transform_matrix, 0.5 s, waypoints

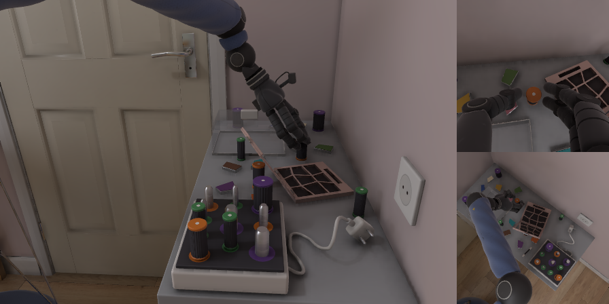R 1014 116 66, 60 -16 -79, -26 -96 0, 38, tips 0 -31 176, 15 29 178, -15 30 178. Base. Camera 833 -799 441, -2 91 -41, 100 0 -3
matrix: 0.757 -0.264 0.598 1.014 -0.209 -0.965 -0.161 0.116 0.619 -0.004 -0.785 0.066; gripper: 0.038; thumb: 0.000 -0.031 0.176; index: 0.015 0.029 0.178; middle: -0.015 0.030 0.178
base: 0.000 0.000 0.000

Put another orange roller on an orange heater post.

matrix: 0.754 -0.263 0.602 1.013 -0.210 -0.965 -0.159 0.116 0.622 -0.006 -0.783 0.056; gripper: 0.030; thumb: 0.000 -0.027 0.176; index: 0.015 0.024 0.178; middle: -0.015 0.026 0.178
base: -0.001 0.000 0.000
